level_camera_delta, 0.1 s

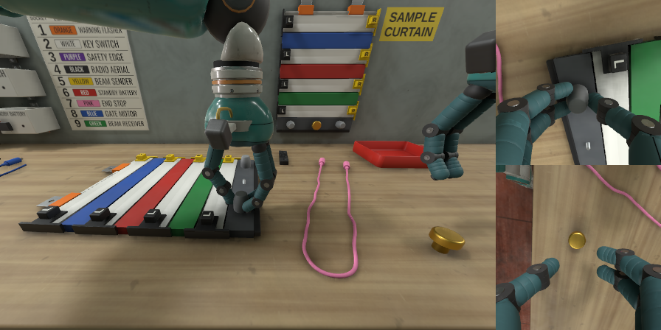R 256 91 172, 0 100 0, -21 0 98, 40, tips 0 -30 146, 12 28 147, -12 28 147. L -11 157 232, 1 100 0, -97 1 26, 14, tips 0 17 145, 12 -14 147, -12 -14 146. Base. Head 0 24. Camera 1056, 0 40 91, 100 0 0

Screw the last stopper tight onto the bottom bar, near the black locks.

R500500500500500500501t500500500i500500500m500500500 L500502500500555500486t500489496i500508497m500507498 B500500500 E499500
